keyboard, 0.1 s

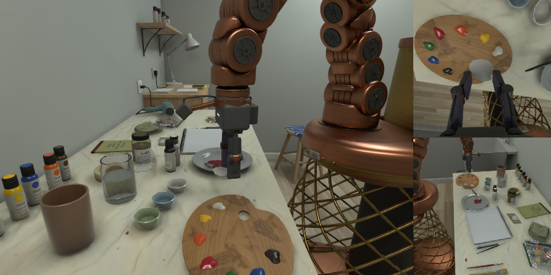R 47 213 453, 0 100 1, -18 -1 98, 37. Camera 345, 0 32 95, 100 1 0

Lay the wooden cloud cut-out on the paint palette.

> d5 f18 s15 x1
